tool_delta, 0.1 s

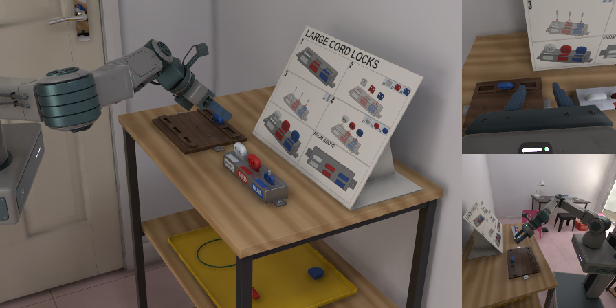R -29 616 1475, 65 68 32, 45 -1 -89, 55. Camera 1559, 0 44 90, 100 1 0

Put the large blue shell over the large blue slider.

R502445510500501500500
